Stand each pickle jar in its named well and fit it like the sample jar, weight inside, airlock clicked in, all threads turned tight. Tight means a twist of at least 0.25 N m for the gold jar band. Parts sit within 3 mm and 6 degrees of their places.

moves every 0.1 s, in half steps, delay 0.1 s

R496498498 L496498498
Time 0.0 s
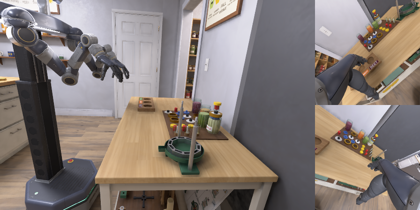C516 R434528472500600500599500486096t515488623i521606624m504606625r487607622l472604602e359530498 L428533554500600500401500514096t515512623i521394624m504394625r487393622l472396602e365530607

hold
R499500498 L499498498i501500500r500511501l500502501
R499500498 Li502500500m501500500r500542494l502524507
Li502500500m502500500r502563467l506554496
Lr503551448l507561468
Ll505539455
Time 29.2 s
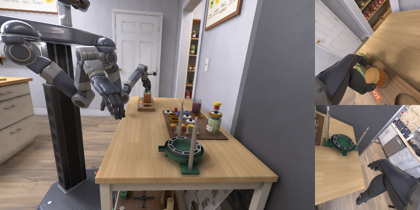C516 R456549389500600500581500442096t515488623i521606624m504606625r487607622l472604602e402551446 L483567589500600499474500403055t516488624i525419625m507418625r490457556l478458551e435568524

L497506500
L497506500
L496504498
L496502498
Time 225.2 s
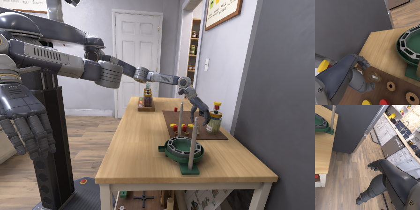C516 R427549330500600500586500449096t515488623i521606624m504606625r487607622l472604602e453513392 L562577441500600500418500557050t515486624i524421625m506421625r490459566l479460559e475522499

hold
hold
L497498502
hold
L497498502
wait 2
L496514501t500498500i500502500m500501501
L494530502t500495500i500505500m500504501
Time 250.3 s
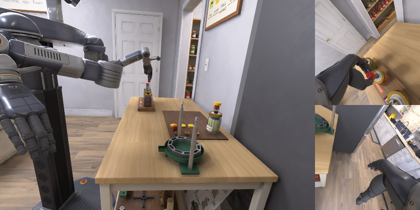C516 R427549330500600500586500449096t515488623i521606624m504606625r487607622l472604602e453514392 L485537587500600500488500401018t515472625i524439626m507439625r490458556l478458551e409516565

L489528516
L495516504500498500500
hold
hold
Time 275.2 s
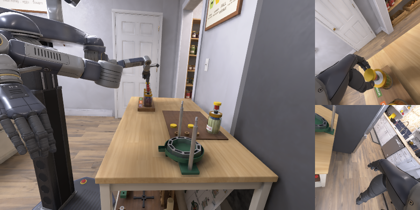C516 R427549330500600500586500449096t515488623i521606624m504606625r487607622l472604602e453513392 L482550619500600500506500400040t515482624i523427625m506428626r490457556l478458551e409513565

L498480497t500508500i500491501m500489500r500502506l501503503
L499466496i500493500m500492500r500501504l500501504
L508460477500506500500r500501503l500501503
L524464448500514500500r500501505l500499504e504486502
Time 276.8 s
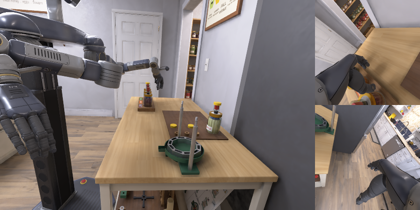C516 R427549330500600500586500449096t515488623i521606624m504606625r487607622l472604602e453513392 L512555561500600500458500409059t515490624i523417625m506417625r490460566l479461559e427519560

L545526410500522500500e548514477
L544530408500522500500e550514473
L543530411499520498500e549512472
L545528412499520498500e552506469
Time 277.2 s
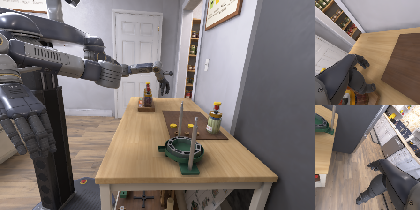C516 R428549330500600500586500449096t515488623i521606624m504606625r487607622l472604602e453513392 L522562541500600500443500418059t515490624i523417625m506417625r490460566l479461559e438521555

L543528411500522500500
L543528411500522500500
L543528411500522500500
L543528411499522498500
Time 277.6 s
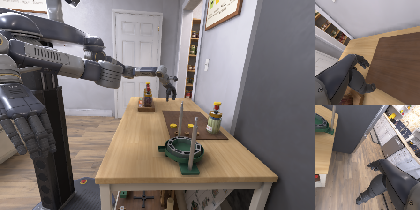C516 R427549330500600500586500449096t515488623i521606624m504606625r487607622l472604602e453514392 L533569522499600500430500428059t515490624i523417625m506417625r490460566l479461559e450523546

L543528411499522498500e549504452
L543528411500522500500e550500446
L543528411502522499500e548502440
L543530411500520497500e544504438
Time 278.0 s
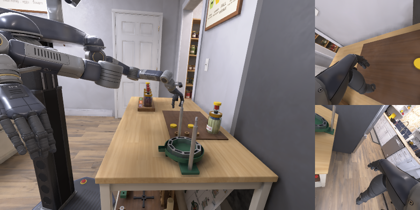C516 R427549330500600500586500449096t515488623i521606624m504606625r487607622l472604602e453513392 L543576502499600500419499441059t515490624i523417625m506417625r490460566l479461559e461524534

L545530412499520498500e542504432
L545530412499522498500e539502429
L543530416499522498500
L537530423499520498500
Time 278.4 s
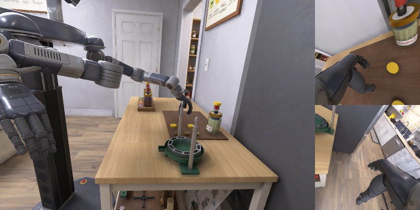C516 R427549330500600500586500449096t515488623i521606624m504606625r487607622l472604602e453514392 L554584482499600500410500456059t515490624i523417625m506417625r490460566l479461559e469525518

L529528439499514498500
L520524460500510497500
L510514480
L502504493
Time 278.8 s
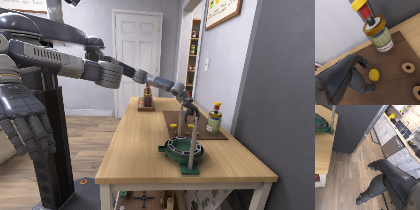C516 R427549330500600500586500449096t515488623i521606624m504606625r487607622l472604602e453514392 L560590470500600500406500465059t515490624i523417625m506417625r490460566l479461559e472526508

hold
hold
hold
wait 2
L497498502
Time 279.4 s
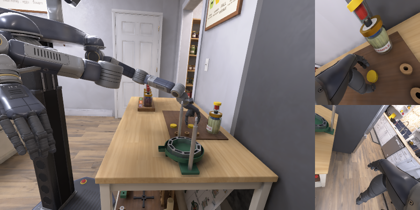C516 R427549330500600500586500449096t515488623i521606624m504606625r487607622l472604602e453514392 L560590470500600500406500465059t515490624i523417625m506417625r490460566l479461559e472526508

hold
hold
hold
L496512501t500495500i500505500m500505500
L496526501
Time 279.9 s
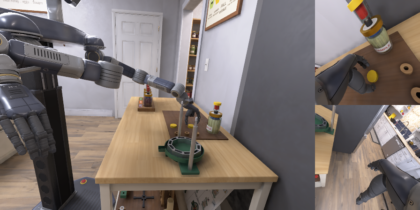C516 R427549330500600500586500449096t515488623i521606624m504606625r487607622l472604602e453514392 L560590470500600500406500465058t515490624i523417625m506417625r490460566l479461559e472526508

L498524501t500495500i500505500m500505500
L498514501t500496500i500505500m500505500
L497506500t500496500i500505500m500505500
Lt500496500i500505500m500505500
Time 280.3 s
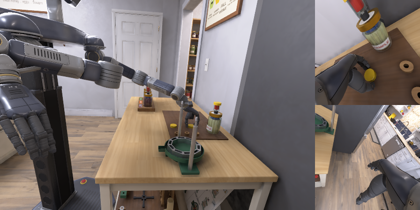C516 R427549330500600500586500449096t515488623i521606624m504606625r487607622l472604602e453514392 L560595470500600500406500465046t515484625i523424625m506424625r490460566l479461559e471528507

Lt500496500i500505500m500505500
Lt500496500i500505500m500505500
Lt500495500i500505500m500505500
Lt500498500i500501500m500501500
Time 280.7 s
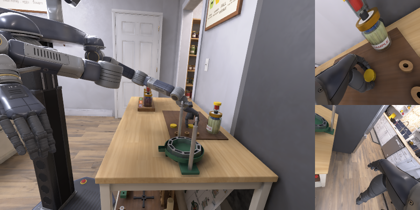C516 R427549330500600500586500449096t515488623i521606624m504606625r487607622l472604602e453514392 L560595470500600500406500465038t515482625i523429625m506429626r490460566l479461559e471528506

Lt501490498i500503499m500503498r500500499l500499499
L498496501t502482496i499507498m500507497r500500497l501500498
L497480502t502477494i499510497m500510496l501500497
L494460505500498500500t501479495r500500497l501500497e503480515
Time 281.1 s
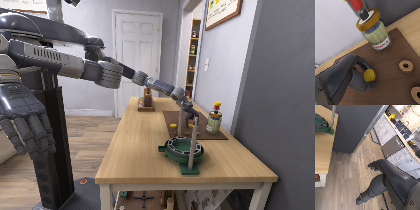C516 R427549330500600500586500449096t515488623i521606624m504606625r487607622l472604602e453514392 L560595470500600500406500465035t515479624i524429625m506430625r490460564l479461558e471528507

L483438520500494500500t501479495i499512497m499512496r500500497
L474426539500488500500r500500497l500500498
L463428557500482500500m499511497r500500497l500500498
L454436569500478500500
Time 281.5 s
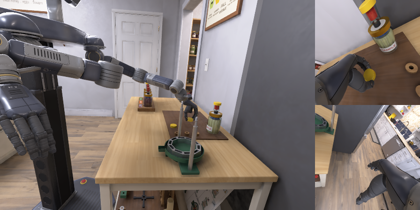C516 R427549330500600500586500449096t515488623i521606624m504606625r487607622l472604602e453514392 L556581476501600500409501459034t515479624i524430625m506430625r490460561l479461555e470523518

L449446575500476503500m500511497r500499497l500499498e475484563
L447454579500474503500e472484560
L445460583501474502500e467492559
L443466584500474500500r500499499l500499499e463496557
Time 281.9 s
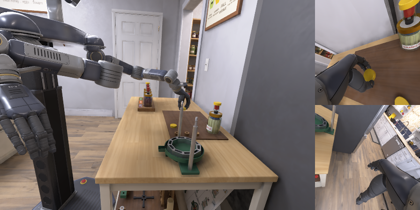C516 R427549330500600500586500449096t515488623i521606624m504606625r487607622l472604602e453514392 L545570493500600500418500442034t515479624i524430625m506430625r490460558l479460553e463521533

L444468586500472500500
L444470586501472502500
L441470586500472503500r499499499l500499499
L441472586500472503500e455494543
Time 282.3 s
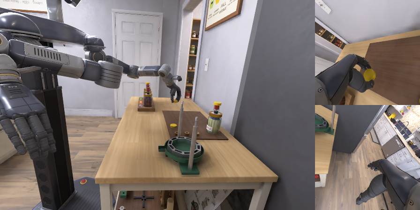C516 R427549330500600500586500449096t515488623i521606624m504606625r487607622l472604602e453514392 L533563512501600500432501427034t515479624i524430625m506430625r490459557l478459552e453521545

L443472584501472502500e454492542
L444472586500472500500e453492537
L443472584500472500500e452492536
L443470584501472502500
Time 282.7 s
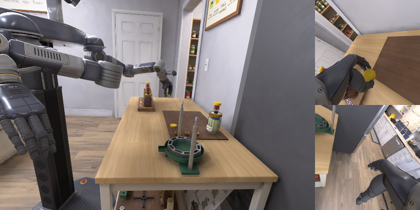C516 R427549330500600500586500449096t515488623i521606624m504606625r487607622l472604602e453514392 L521557531501600500449500414034t515479624i524430625m506430625r490458556l478458551e441519554

L443472584501472502500
L443472584500472500500
L443472584500474500500
L443470584501474502500e454484522
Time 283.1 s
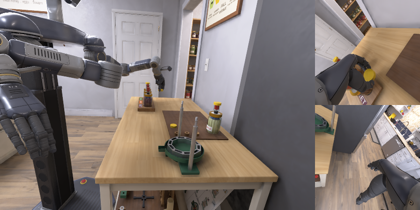C516 R427549330500600500586500449096t515488623i521606624m504606625r487607622l472604602e453514392 L508551551500600500469500405034t515479624i524430625m506430625r490458556l478458551e429519560

L443472584501472502500e453484520
L443474584500472500500e455486516
L442476583500472500500e460488513
L442480583500472500500e458490511
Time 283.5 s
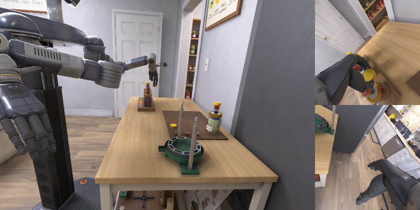C516 R427549330500600500586500449096t515488623i521606624m504606625r487607622l472604602e453514392 L496545570500600500490500401034t515479624i524430625m506430625r490458556l478458551e419516564

L447488579500474500500e462492509
L452496570503476500500
L464506549503484500500
L480514527500492500500
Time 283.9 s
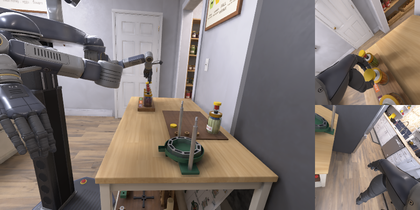C516 R427549330500600500586500449096t515488623i521606624m504606625r487607622l472604602e453514392 L485544587500600500509500400034t515479624i524430625m506430625r490458556l478458551e411515565

L491510512500496500500
L496502501
hold
hold
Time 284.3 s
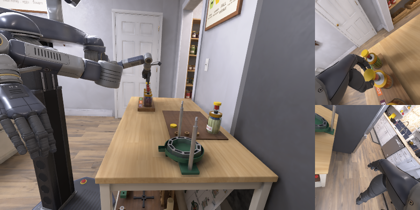C516 R428549330500600500586500449096t515488623i521606624m504606625r487607622l472604602e453514392 L483546589500600500511500401034t515479624i524430625m506430625r490458556l478458551e410516565

hold
hold
hold
L498498497
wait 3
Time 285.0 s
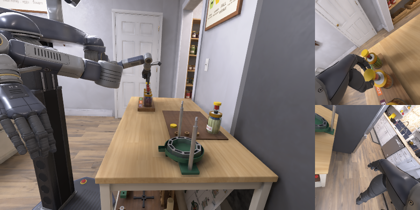C516 R427549330500600500586500449096t515488623i521606624m504606625r487607622l472604602e453514392 L483546589500600500511500401034t515479624i524430625m506430625r490458556l478458551e410516565

L499500498i497512497m501511496r500499499
L500504500
L501508502
L500508500
L497508500
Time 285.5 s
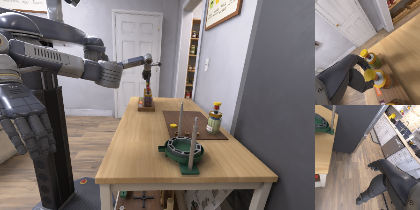C516 R427549330500600500586500449096t515488623i521606624m504606625r487607622l472604602e453514392 L484548589500600500511500401034t515479624i523430625m507430625r490457556l478458551e411517564

L496510498
L496510498
L499508498
L499506498
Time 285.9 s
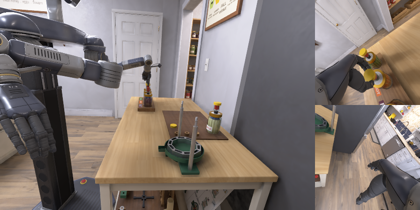C516 R427549330500600500586500449096t515488623i521606624m504606625r487607622l472604602e453514392 L484550589500600500511500401034t515479624i523430625m507430625r490457556l478458551e410518564

hold
hold
Lt501488498i499506499m500506498
L498498497t500499500i500501500m500501500
L498496497t500501500i500499500m500499500
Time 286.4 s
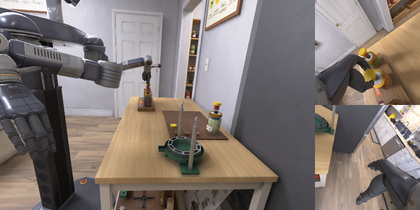C516 R427549330500600500586500449096t515488623i521606624m504606625r487607622l472604602e453514392 L484550589500600500511500401035t515480624i523430625m507430625r490457556l478458551e410518564

L499496498t500502500i500497500m500498500
L499492498t500503500i500497500m500497500
L498486497t500507500i500493500m500492500r500501502l500501501
L498474497t500509500i500490500m500488500r500501504l501502503e504482505
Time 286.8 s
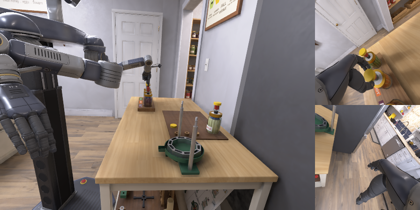C516 R427549330500600500586500449096t515488623i521606624m504606625r487607622l472604602e453514392 L484549589500600500511500401042t515483624i523426625m507427625r490457556l478458551e411518564

L500462490500502500500t500506500m500491500r500502507l501503504e506476505
L511462462500512500500l501501505e517480503
L525472429500522500500m499499500r500500503e524490499
L532490409500526500500r500500502l501501503e529502496
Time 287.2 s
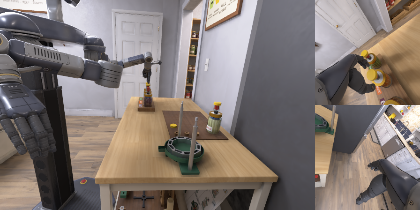C516 R427549330500600500586500449096t515488623i521606624m504606625r487607622l472604602e453514392 L486542583500600500505500400058t514490624i523417625m507417625r490460562l479461556e413514565

L536508404500528500500r500500502l500500502e534510492
L536520404500528500500r500500502l500500502e533516491
L534524405500528500500r500500502e534502492
L534528405500530500500e535490494
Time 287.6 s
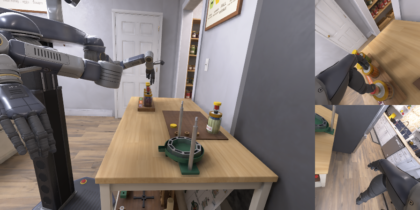C516 R428549330500600500586500449096t515488623i521606624m504606625r487607622l472604602e453513392 L495545562500600500484500401059t514490624i523417625m506416625r490459565l478461559e421516563

L534530405500528500500e540500490
L534530405499528498500e547512483
L534530405497528500500e549514479
L534530405498528501500e552514476
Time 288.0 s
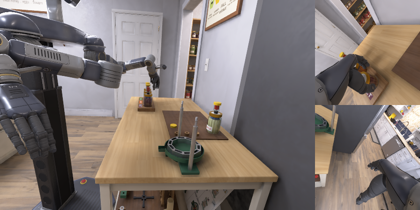C516 R427549330500600500586500449096t515488623i521606624m504606625r487607622l472604602e453513392 L503552541500600500462500407059t514490624i523417625m506416625r490460566l479461559e431517560

L533532406500528500500e553516471
L533532406499528498500e552514469
L533530406499528498500e552510466
L534530405500530500500e554510462
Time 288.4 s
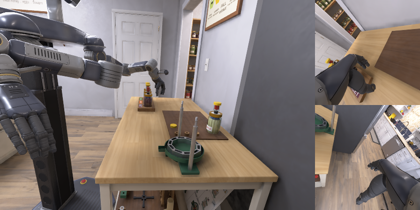C516 R427549330500600500586500449096t515488623i521606624m504606625r487607622l472604602e453514392 L511559520500600500443500418059t514490624i523417625m506416625r490460566l479461559e442519553

L535530407500530500500e554510458
L534532408499528498500e550510456
L534534408499528498500
L534536408499528498500
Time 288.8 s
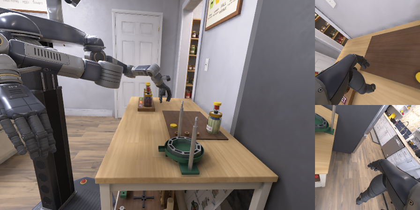C516 R428549330500600500586500449096t515488623i521606624m504606625r487607622l472604602e453514392 L519567499500600500426500433059t514490624i523417625m506416625r490460566l479461559e454522543

L532540409500526500500
L530544413500526500500
L530548416499526498500
L527554428499522498500
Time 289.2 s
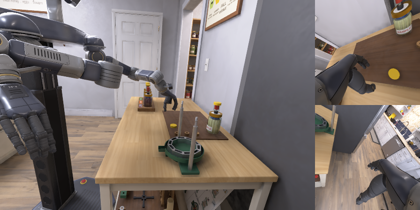C516 R427549330500600500586500449096t515488623i521606624m504606625r487607622l472604602e453514392 L527577479499600500414499449059t514490624i523417625m506416625r490460566l479461559e462526531

L520558443500518497500
L512550466499510498500
L505536486499504498500
L499518496
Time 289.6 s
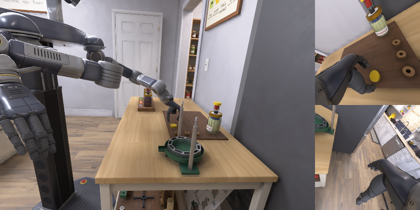C516 R427549330500600500586500449096t515488623i521606624m504606625r487607622l472604602e453514392 L531589469499600500409500459059t514490624i523417625m506416625r490460566l479461559e464531524

hold
hold
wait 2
L500500503
hold
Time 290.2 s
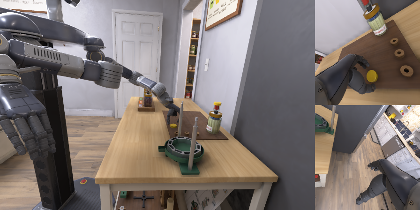C516 R427549330500600500586500449096t515488623i521606624m504606625r487607622l472604602e453514392 L531590468500600500409500459059t514490624i523417625m506416625r490460566l479461559e464531524

hold
hold
L497510502t501495500i500505500m500505500
L497522502
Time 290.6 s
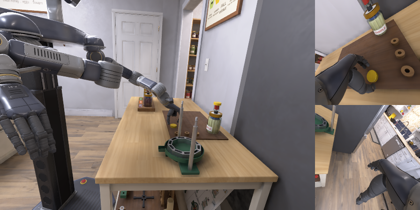C516 R427549330500600500586500449096t515488623i521606624m504606625r487607622l472604602e453514392 L531591469500600500409500459057t515489624i523418625m506417625r490460566l479461559e463532524

L496522501t500495500i500505500m500505500e499504496
L497514500t500496500i500505500m500505500
L500506500t500496500i500505500m500505500
Lt500496500i500505500m500505500
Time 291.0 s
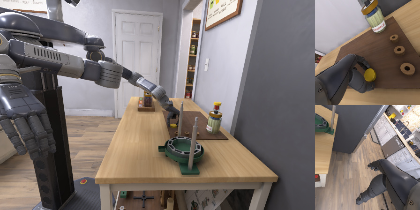C516 R427549330500600500586500449096t515488623i521606624m504606625r487607622l472604602e453513392 L531595469500600500409500459044t515484624i523425625m506424625r490460566l479461559e463532523

Lt500496500i500505500m500505500
Lt500496500i500504500m500505500
Lt500499500i500502500m500505500
Lm500501500
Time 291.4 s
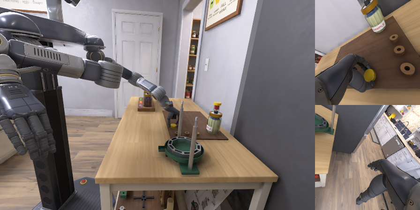C516 R427549330500600500586500449096t515488623i521606624m504606625r487607622l472604602e453513392 L531595469500600500409500459038t515482625i524429625m506430626r490460566l479461559e463532523

Lt501490498i500504499m500503498r500500499
L497496502t501481496i499507498m500506497r500500497l501500497
L493484510500498500500t502477495i499510498m500510497
L488470521500494500500m500510497r500500497
L479458538500490500500i499512498m500511497r500500497l501500498
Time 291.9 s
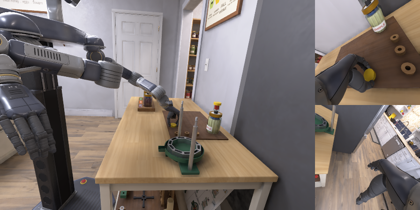C516 R427549330500600500586500449096t515488623i521606624m504606625r487607622l472604602e453513392 L530593470500600500409500458035t515479624i524429625m506430625r490460563l479461557e462532526

L468452558500484500500l500500498e479486545
L462448573500480500500r500500497l500500498e472484553
L460448577500478500500l500500498e466486552
L458448578500478500500r500499497l500499498e466486548
